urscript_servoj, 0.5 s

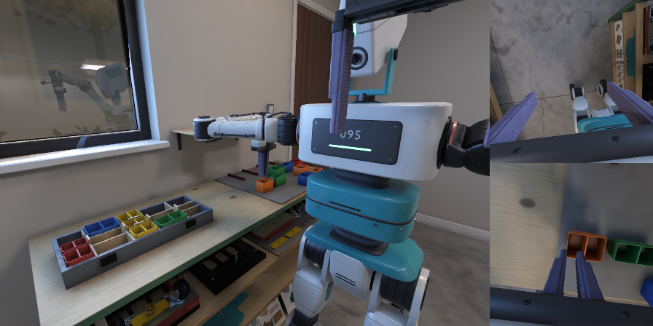R joints 90 55 85 137 -92 -94 -102, -83 -471 110, 1 -3 -100, -100 0 -1, 17. L joints 152 22 -124 79 -36 100 -136, 415 150 413, 0 0 -100, 0 -100 0, 128. Torso joints 384. Base. Camera 710 204 443, -68 -68 -26, -71 71 -2
servoj([1.5709, 0.9646, 1.4855, 2.3910, -1.6058, -1.6484, -1.7879]) # right
rq_move(222) # right
servoj([2.6605, 0.3925, -2.1632, 1.3813, -0.6202, 1.7485, -2.3765]) # left
rq_move(0) # left
set_torso([0.384])
set_base([0.000, 0.000, 0.0000])

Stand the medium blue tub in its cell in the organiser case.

servoj([1.6061, 1.4379, 1.4731, 2.1836, -1.5969, -1.6279, -2.0564]) # right
servoj([2.6614, 0.3924, -2.1632, 1.3820, -0.6209, 1.7484, -2.3762]) # left
